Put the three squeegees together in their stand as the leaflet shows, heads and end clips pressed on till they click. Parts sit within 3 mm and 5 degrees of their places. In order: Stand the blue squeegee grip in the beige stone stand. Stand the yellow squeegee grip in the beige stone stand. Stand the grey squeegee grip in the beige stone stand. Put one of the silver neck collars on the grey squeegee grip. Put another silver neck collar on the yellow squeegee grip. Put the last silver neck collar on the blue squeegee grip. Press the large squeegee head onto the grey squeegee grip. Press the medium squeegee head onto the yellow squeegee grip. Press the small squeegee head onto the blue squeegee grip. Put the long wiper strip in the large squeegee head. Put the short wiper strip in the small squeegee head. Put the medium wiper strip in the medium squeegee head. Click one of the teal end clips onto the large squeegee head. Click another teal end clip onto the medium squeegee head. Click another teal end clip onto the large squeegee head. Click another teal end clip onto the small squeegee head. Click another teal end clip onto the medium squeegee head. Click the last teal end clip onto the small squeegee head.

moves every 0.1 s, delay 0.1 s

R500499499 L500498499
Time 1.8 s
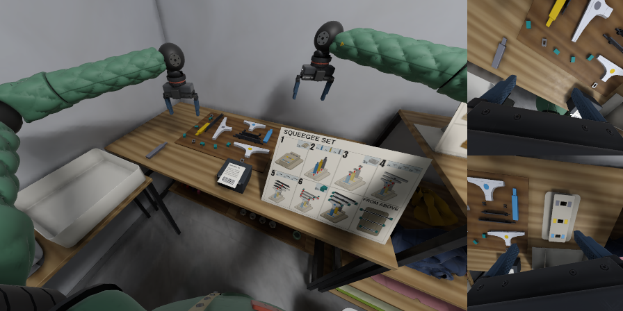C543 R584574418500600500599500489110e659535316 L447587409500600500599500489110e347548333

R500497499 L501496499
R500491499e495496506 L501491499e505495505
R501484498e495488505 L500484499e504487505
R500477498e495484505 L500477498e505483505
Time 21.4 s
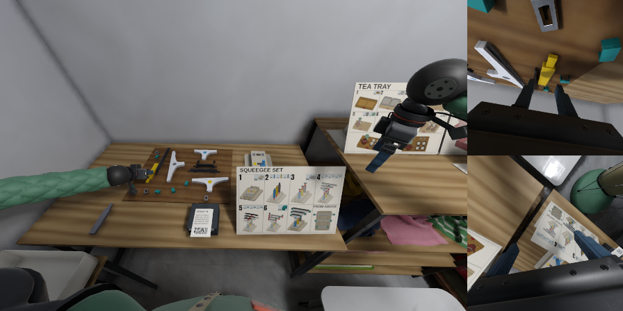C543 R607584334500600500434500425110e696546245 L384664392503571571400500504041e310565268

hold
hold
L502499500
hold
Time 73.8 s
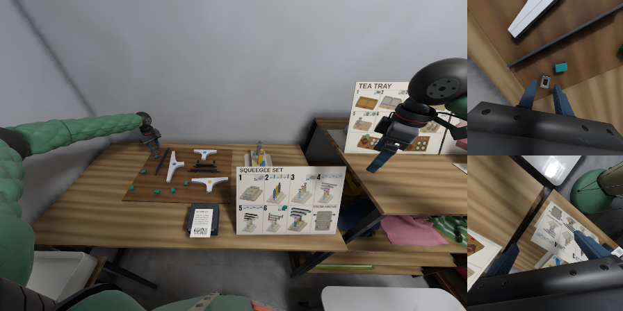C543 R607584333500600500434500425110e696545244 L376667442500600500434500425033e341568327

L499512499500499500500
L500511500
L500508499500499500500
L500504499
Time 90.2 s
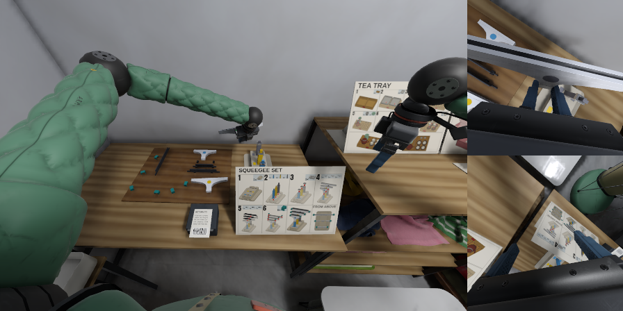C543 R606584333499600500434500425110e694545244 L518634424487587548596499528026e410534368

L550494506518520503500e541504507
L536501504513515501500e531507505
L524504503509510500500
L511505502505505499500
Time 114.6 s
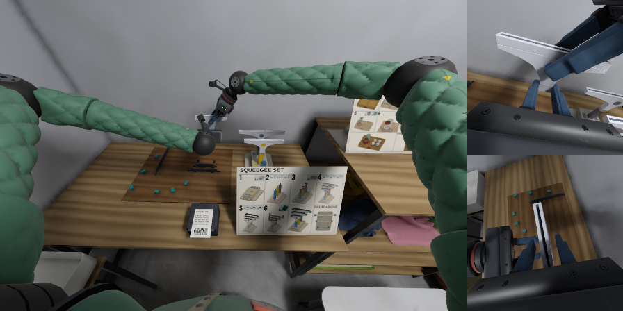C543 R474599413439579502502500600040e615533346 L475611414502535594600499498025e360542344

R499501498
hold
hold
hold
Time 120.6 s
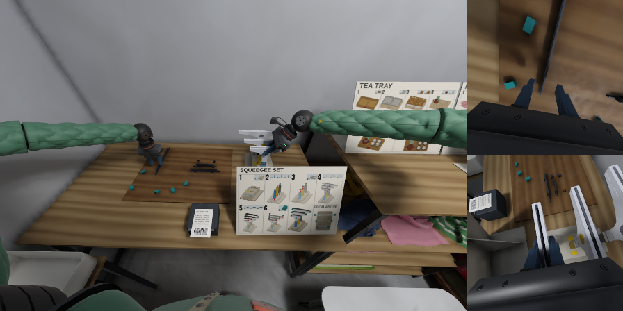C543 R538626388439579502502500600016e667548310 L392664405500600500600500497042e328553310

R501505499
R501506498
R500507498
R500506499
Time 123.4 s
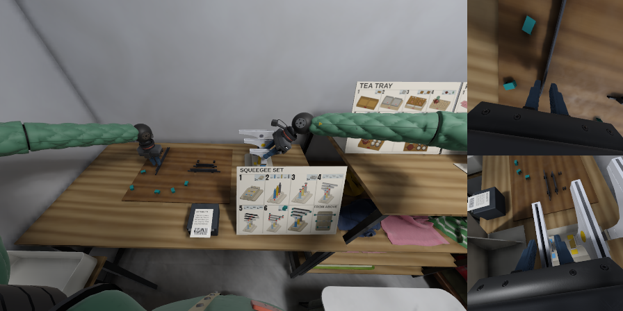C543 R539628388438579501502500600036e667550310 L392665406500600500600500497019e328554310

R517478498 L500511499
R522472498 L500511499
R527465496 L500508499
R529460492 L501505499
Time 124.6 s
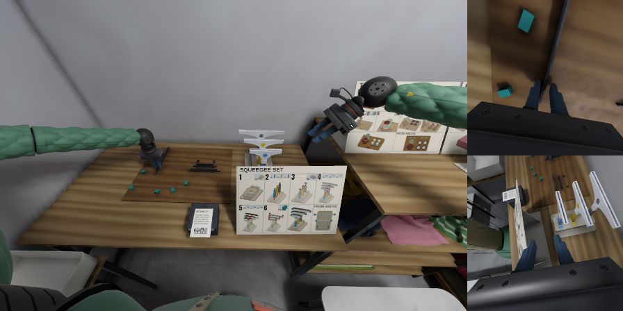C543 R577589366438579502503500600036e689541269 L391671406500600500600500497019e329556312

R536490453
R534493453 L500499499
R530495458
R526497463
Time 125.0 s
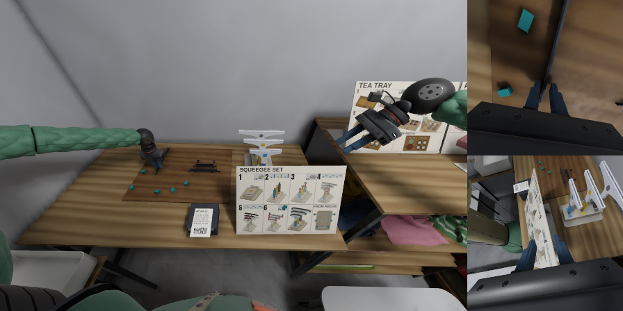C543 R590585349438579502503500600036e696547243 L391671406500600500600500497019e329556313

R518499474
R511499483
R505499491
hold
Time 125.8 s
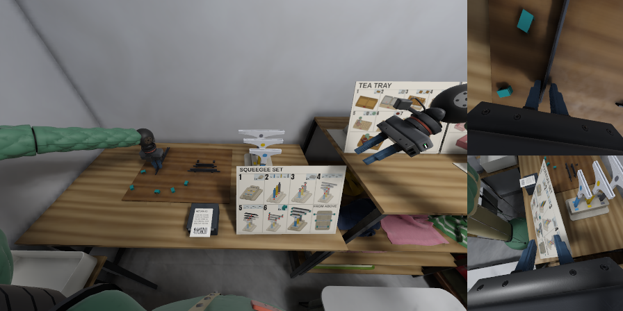C543 R599585337438579501502500600036e697552227 L391671407500600500600500497019e329556313

R499498499 L499498498
hold
L499499499
hold
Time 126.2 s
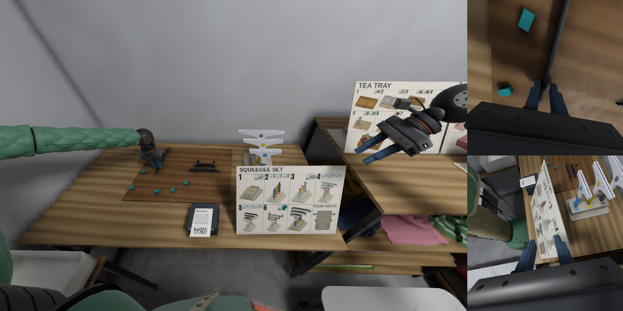C543 R599584337438579501502500600036e697552227 L391671406500600500600500497019e328556313

hold
L500498499500500500481
hold
hold
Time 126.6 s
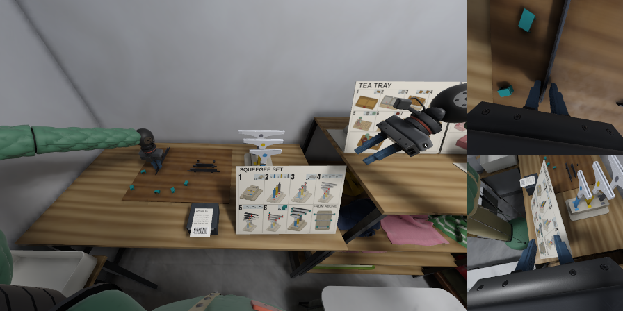C543 R599584337438579501502500600036e697552227 L391671406500600500600500497017e328556313

hold
hold
L500497499
L500495499
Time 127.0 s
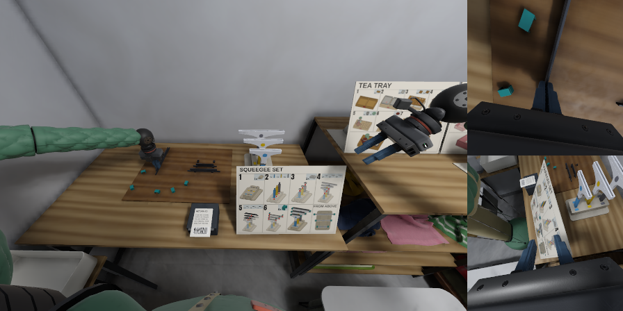C543 R599584337438579501502500600036e697552227 L391671406500600500600500497003e328556313

L500493499
L500491499
L500487499e501496503
L500484499e502494502
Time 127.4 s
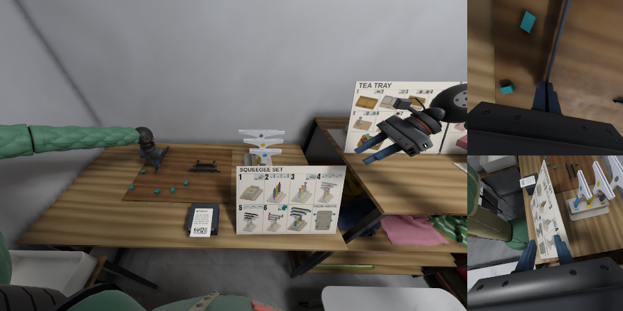C543 R599584337438579501502500600036e697552227 L391668406500600500600500497003e328556312

L500488499e502495503
hold
hold
L500499500
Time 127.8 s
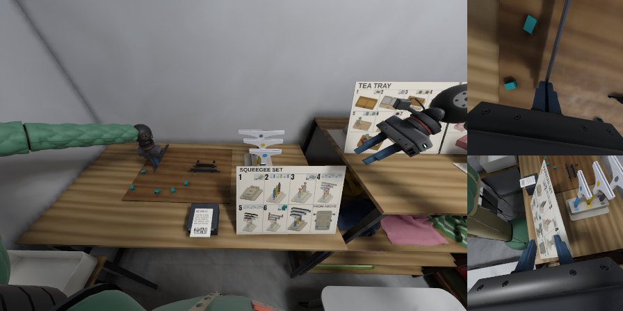C543 R599585337438579501502500600036e697552227 L391665406500600500600500497003e327554311

hold
R499499498 L500498499
L501496499
L505491500
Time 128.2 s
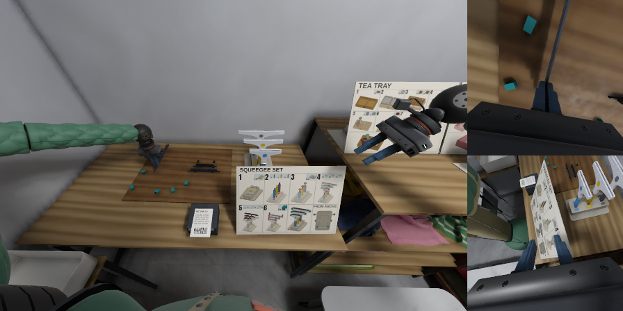C543 R599585336438579501502500600036e697552227 L391665406500600500600500497003e327554311

L512484501
L523477503
L535471505
L547465508e519487526
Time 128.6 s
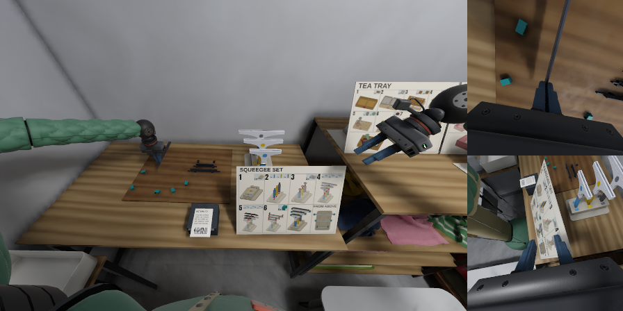C543 R599585336438579501502500600036e698552227 L398658408500600500600500497003e329552313

Re500497506 L556464509e526485533
L559465510e529486536
L561466509500501500500e532485537
L561469509500504500500e535487537
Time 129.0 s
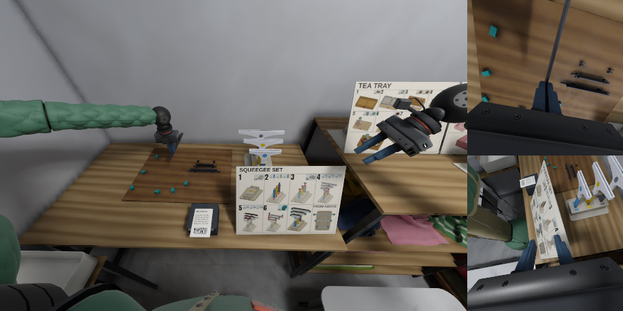C543 R599585336438579501502500600036e697551227 L421644412500600500600500497003e337546324

L562468510500509499500e537488537
L561470510500515499500e540490537
L561471510500522500500e542490536
L561474509500528500500e545490535
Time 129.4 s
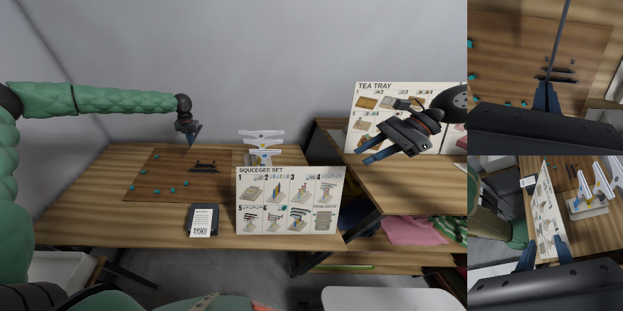C543 R599585336438579501502500600036e697551227 L448631416500600500598500480003e351540338

L562472510501533499500e548490534
L563473510501535499500e549492532
L563475510501535500500e553495532
L563477510500535500500e555495530
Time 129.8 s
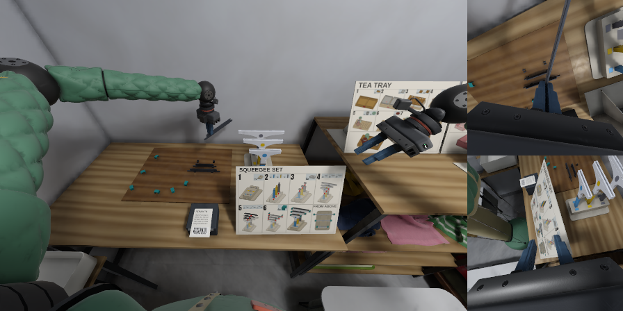C543 R599585336438579501502500600036e697551227 L474620421500600500577500436003e369535350

L563479510500535500500e556500528
R499498499 L564481510500535499500e558502526
L561488510501533499500e557505523
L555495509501531500500e555508520
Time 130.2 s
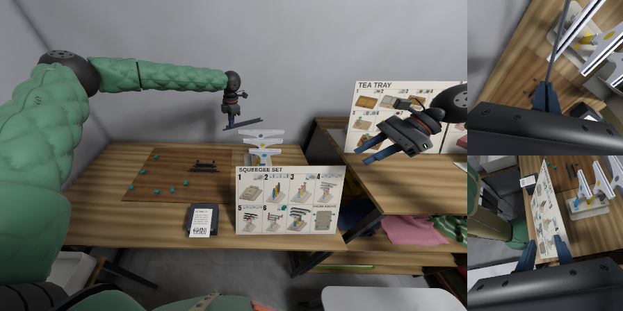C543 R598585336438579501502500600036e696551227 L502612425500600499535499406003e391533361

L544504507501526500500e547513516
L531510504501519499500e536514512
L518511502501511499500
L506507501500505499500
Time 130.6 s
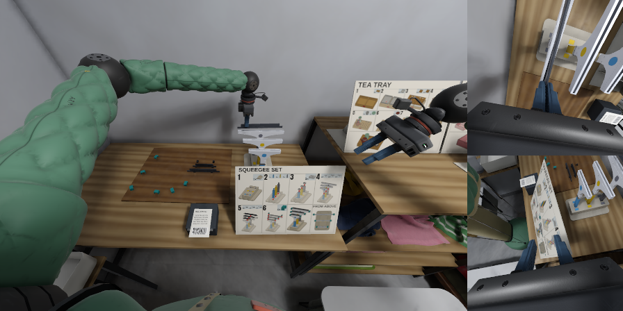C543 R598585336438579501502500600036e696551226 L519615428500600500501500400003e408536367

L501504499
L498501499
hold
L499499499
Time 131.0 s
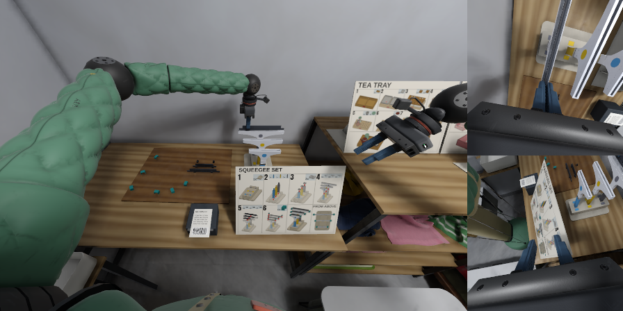C543 R598585336438579501502500600036e696551226 L521617428501600500498500400003e410538368

hold
hold
hold
L497498499
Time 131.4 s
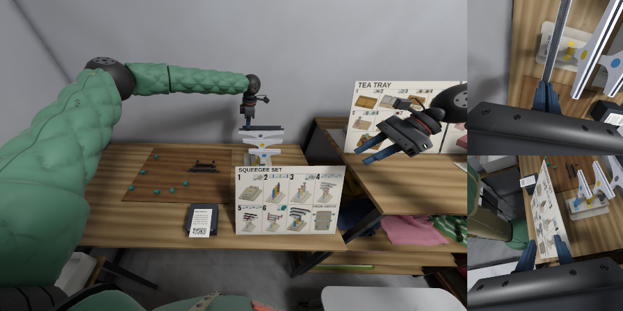C543 R598585336438579501502500600036e696551226 L521617428500600500498500400003e410538368

hold
hold
hold
hold
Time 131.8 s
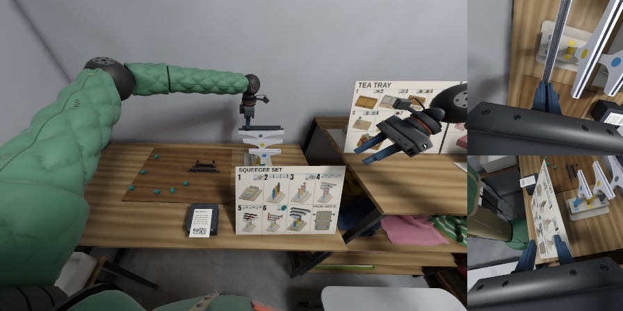C543 R598585336438579501502500600036e696551226 L520617428500600500498500400003e410538368

hold
hold
hold
hold
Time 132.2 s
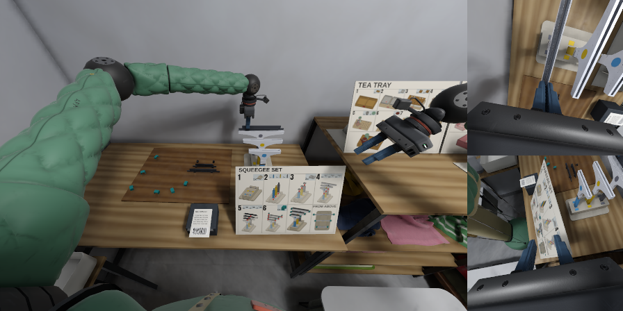C543 R598585336438579501502500600036e696551226 L520617428500600500498500400003e410538368

L499499499
L499500499
L499502499500501499500
L499503499
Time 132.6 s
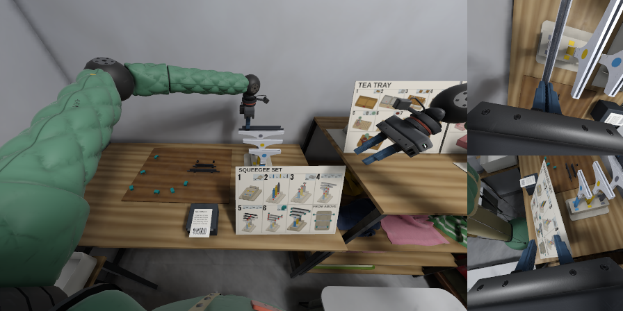C543 R598585336438579501502500600036e696551226 L520617428501600500498500400003e410538368

L499504499500500499500
L499504499
L499504499
L499504499500500501500
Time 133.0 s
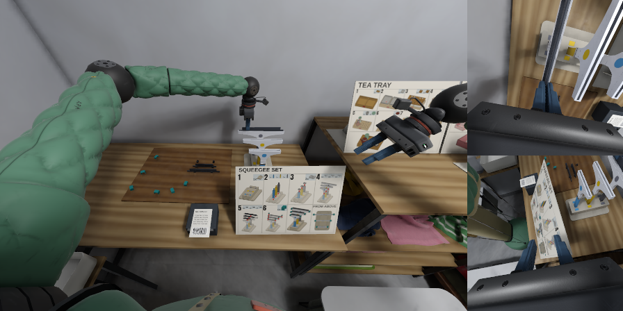C543 R598585336438579501502500600036e696551226 L520620428502600500498500400003e410540368

L499503499
L499501499500500501500
L499500499
hold
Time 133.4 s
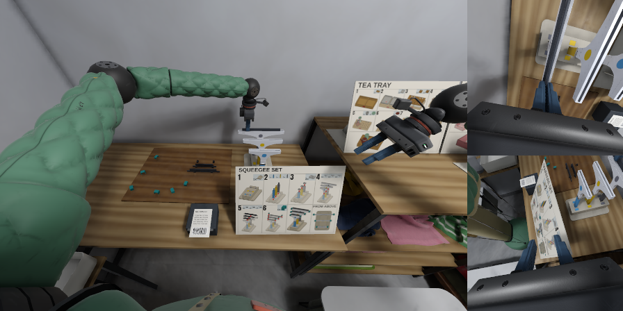C543 R598585336438579501502500600036e696551227 L520621428500600499498499400003e410540369

hold
L499500499500500500516
hold
hold
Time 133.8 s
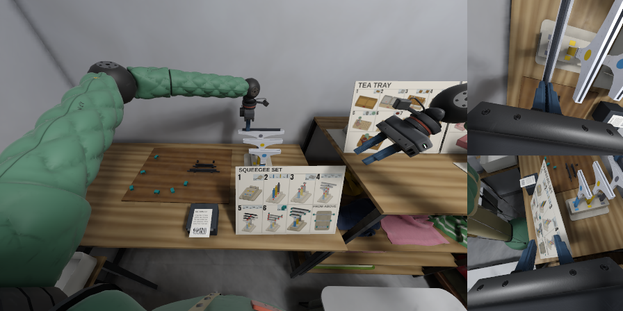C543 R598585336438579501502500600036e696551227 L521621429500600499498499400003e411540369

hold
hold
hold
L498496499
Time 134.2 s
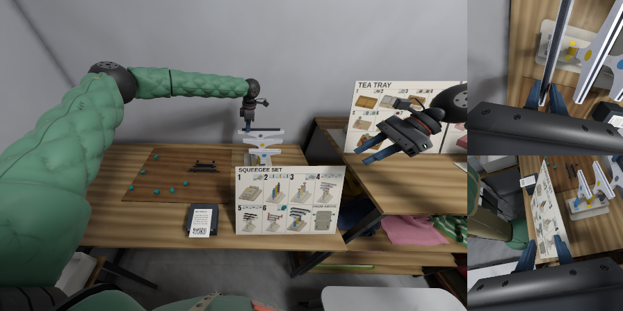C543 R598585336438579501502500600036e696551226 L521621428500600499498499400019e411540369

L498492499
L496485498e504494500
L491476497
L482472495
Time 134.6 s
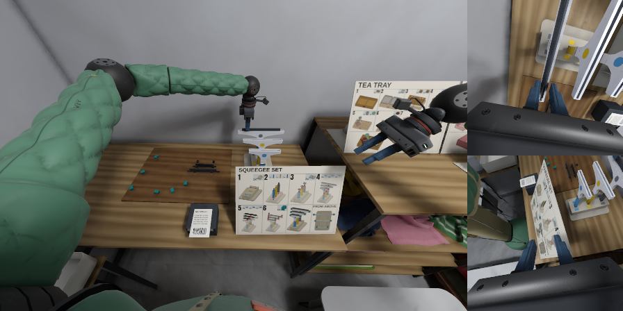C543 R598585336438579501502500600036e696551226 L520617428500600499498499400019e410539368

L470476491
L458488489e469496490
L449506487e463503488
L445522485500501500500e460513487
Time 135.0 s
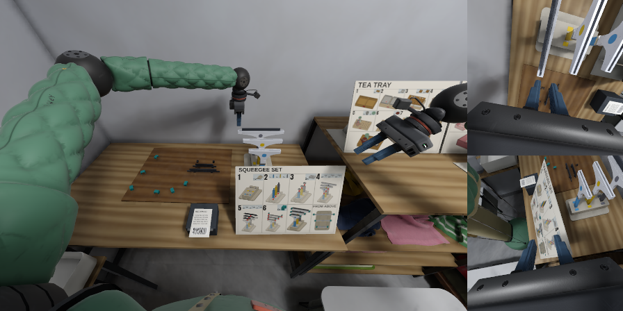C543 R598585336438579501502500600036e696551227 L506610425500600500498500400019e398533364

L445532485e460519486
L447539486e464521486
L449542486e466521485
L450544486
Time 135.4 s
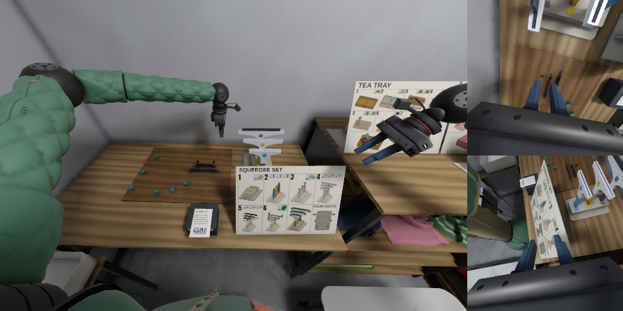C543 R598585336438579501502500600036e697551227 L483625419500600500497500400019e379539357

L452546486
L454547487e474524485
L456549488e479522487
L463546490e486522491
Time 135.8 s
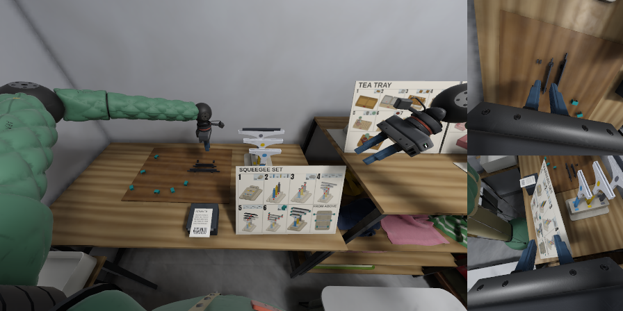C543 R599584336438579501502500600036e697551227 L466642414500600500497500400019e364548349

L472541492e491520494
L482530494
L490518497
L495508498
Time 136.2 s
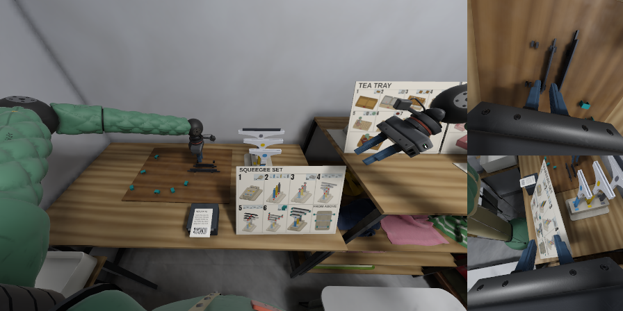C543 R599585336438579501502500600036e697551226 L453661411500600500497500400019e358555344

hold
L499500499501501500500
hold
L499499499500500500500
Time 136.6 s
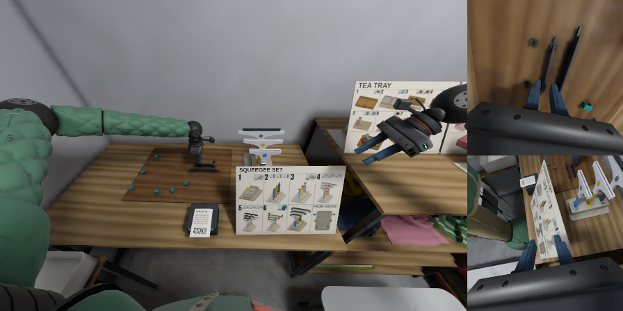C543 R599585336438579501502500600036e697551227 L453663411500600500496500400019e357557344

hold
hold
L499500500
L499503500
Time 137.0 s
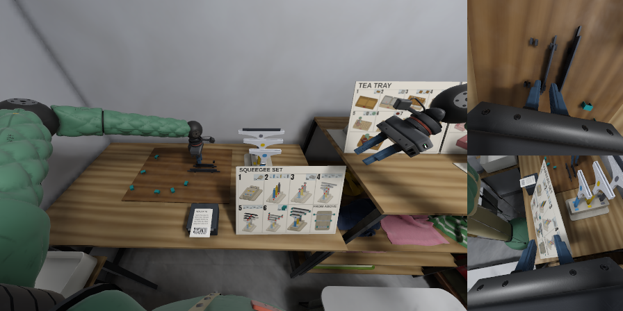C543 R599585336438579501502500600036e697551227 L453663411500600500496500400019e357557344

L499507499
L499510499
L498512499
L498512499
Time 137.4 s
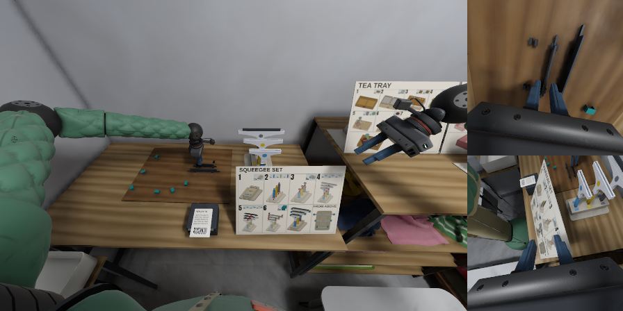C543 R599585336438579501502500600036e697551227 L452667411500600500496500400019e358558345

L499509499
L499505499
L499502499
hold
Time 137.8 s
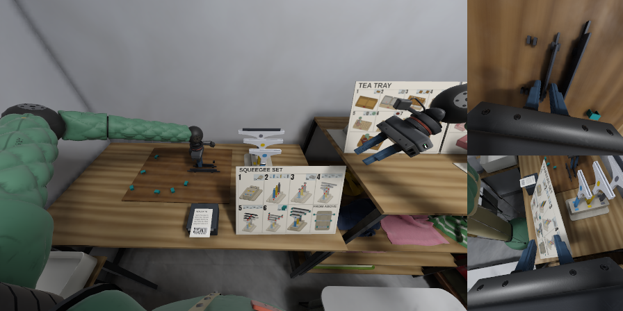C543 R599585336438579501502500600036e697551227 L452671411500600500497500400019e358561345

hold
hold
hold
L500499499
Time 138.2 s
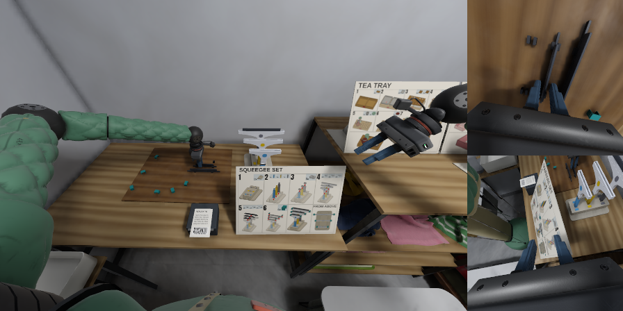C543 R599585336438579501502500600036e697551227 L452671411500600500496500400019e358561345

hold
L500499499
hold
hold
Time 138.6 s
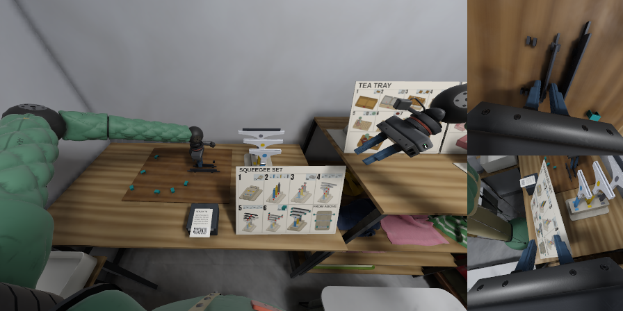C543 R599585336438579501502500600036e697551227 L452671411500600500496500400019e359561345

L499499499500500500481
hold
hold
hold
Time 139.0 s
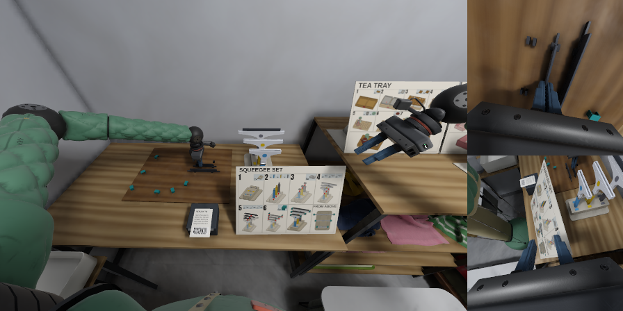C543 R599585336438579501502500600036e697551227 L452671411500600500496500400003e359561345

hold
L499497499
L499495499
L499493499
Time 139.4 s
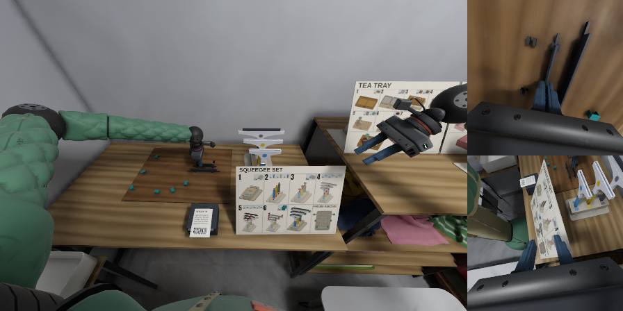C543 R599585336438579501502500600036e697551227 L452671411500600500496500400003e359561345

L499491499e505496504
L499487500
L499484500
L499489499
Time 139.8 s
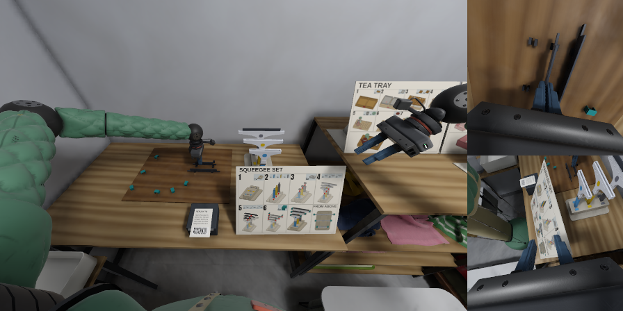C543 R599585336438579501502500600036e697551227 L453666411500600500496500400003e358558345

hold
L499498499
hold
L499498499
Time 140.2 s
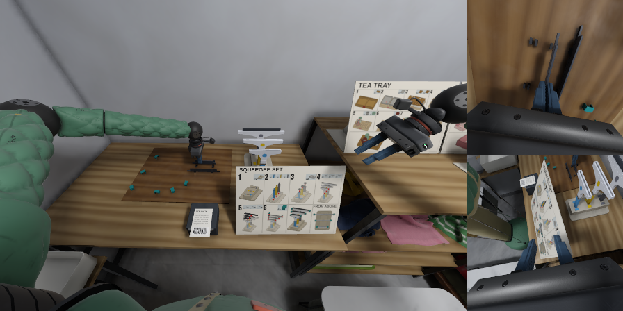C543 R599585336438579501502500600036e697551227 L453665411500600500496500400003e358558344

L500494499
L502487498
L508476496
L516467495e508487506
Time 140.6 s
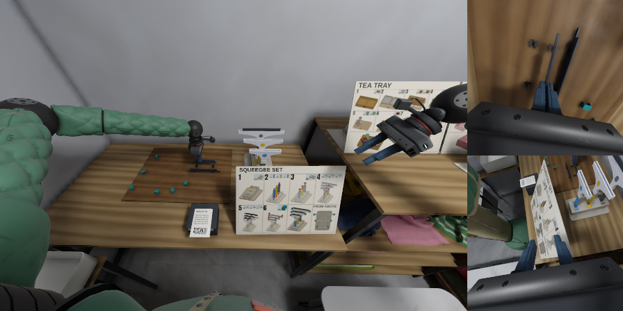C543 R599585336438579501502500600036e697551226 L453661410500600500496500400003e357557344

L525459492e515483511
L534455489e517481512
L540455488e522482515
L544458487e526484517
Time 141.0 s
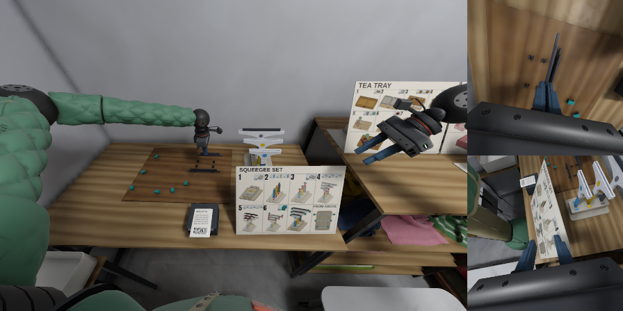C543 R599584336438579501502500600036e697551227 L466644407500600500497500400003e361548347

L547458487500499500500e531482519
L549463484e534486520
L549465485e535485519
L550466484e540486520
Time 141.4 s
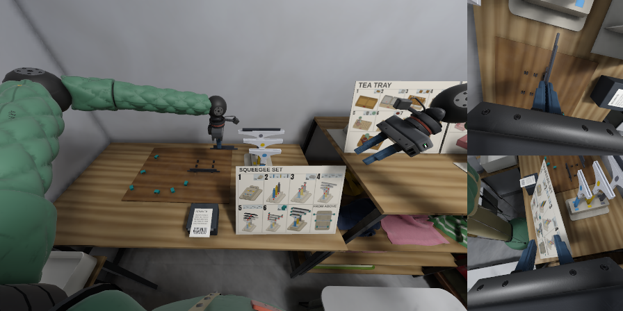C543 R599585336438579501502500600036e697552227 L486628401500600500497500400003e371541353

L552468485e541487519
L554470484e545488519
L553476484e546491518
L555479484e548491517
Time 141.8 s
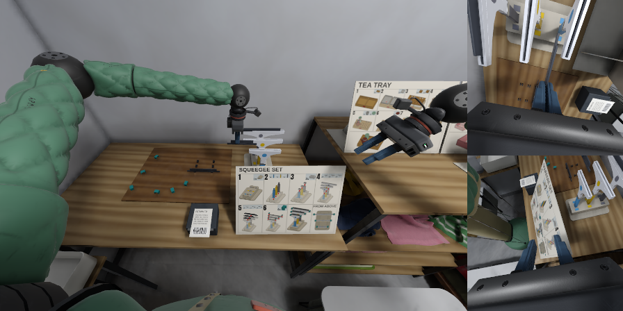C543 R598585336438579501502500600036e696551227 L509615395500600500497500400003e387533360

L550489485e548498516
L542500486e541503513
L530509490500499499500
L517512494
